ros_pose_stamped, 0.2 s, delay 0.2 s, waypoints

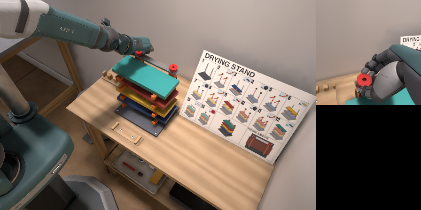R 94 606 259, -39 35 -85, 66 75 0, 21, tips 9 30 123, 24 66 125, 6 66 125. Base. Camera 568 32 874, -34 51 -79, 83 56 1
pose: {position: {x: 0.0937, y: 0.6059, z: 0.2591}, orientation: {x: -0.338, y: -0.900, z: -0.098, w: 0.255}}
gripper: {position: 0.0210}
thumb: {thumb_x: 0.0090, thumb_y: 0.0303, thumb_z: 0.1228}
index: {index_x: 0.0236, index_y: 0.0663, index_z: 0.1253}
middle: {middle_x: 0.0061, middle_y: 0.0663, middle_z: 0.1246}
base: {forward: 0.0000, left: 0.0000, turn_left: 0.000}

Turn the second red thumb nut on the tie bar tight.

pose: {position: {x: 0.0939, y: 0.6065, z: 0.2569}, orientation: {x: -0.341, y: -0.900, z: -0.095, w: 0.255}}
gripper: {position: 0.0258}
thumb: {thumb_x: 0.0088, thumb_y: 0.0270, thumb_z: 0.1229}
index: {index_x: 0.0236, index_y: 0.0698, index_z: 0.1255}
middle: {middle_x: 0.0064, middle_y: 0.0693, middle_z: 0.1247}
base: {forward: 0.0001, left: 0.0000, turn_left: 0.000}
